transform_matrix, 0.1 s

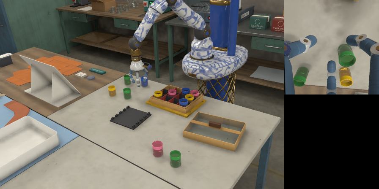R 495 -179 107, -1 1 -100, 94 -33 -1, 60, tips 0 -38 146, 33 19 146, -33 19 146. Base. Camera 1631 980 887, -62 -62 -47, -68 73 -8
matrix: 0.328 0.945 -0.009 0.495 0.945 -0.328 0.007 -0.179 0.004 -0.011 -1.000 0.107; gripper: 0.060; thumb: 0.000 -0.038 0.146; index: 0.033 0.019 0.146; middle: -0.033 0.019 0.146
base: 0.000 0.000 0.000

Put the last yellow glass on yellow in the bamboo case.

matrix: 0.321 0.947 -0.003 0.519 0.947 -0.321 0.000 -0.224 -0.001 -0.003 -1.000 0.106; gripper: 0.061; thumb: 0.000 -0.039 0.146; index: 0.034 0.019 0.146
